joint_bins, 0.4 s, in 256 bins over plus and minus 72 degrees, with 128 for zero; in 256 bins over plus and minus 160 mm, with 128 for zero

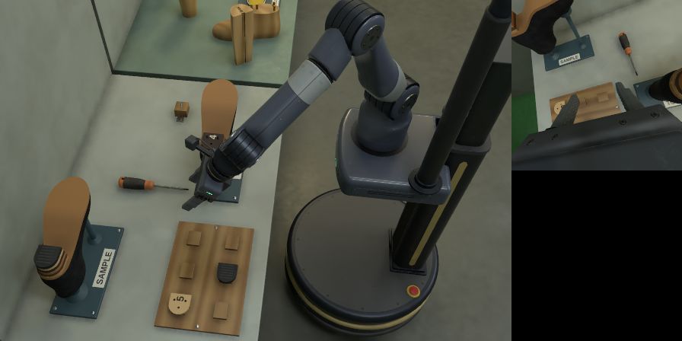R joints -45 38 79 -36 43 -113, 531 345 1026, 57 0 -82, 0 -100 0, 71. Torso joints 526. Base. Camera 291 1036 2067, 7 -60 -80, -99 -13 0

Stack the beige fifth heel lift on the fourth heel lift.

118 150 109 121 130 142 164 128 128 128 128
